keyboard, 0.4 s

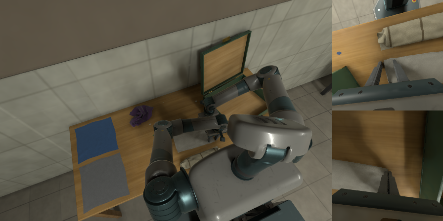R 245 1149 583, 4 99 -13, 96 0 28, 3. L 278 1153 492, 0 100 1, -96 0 -28, 40. Base. Camera 1168, -3 84 54, 100 4 0

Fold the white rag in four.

L> a7 s2 x10
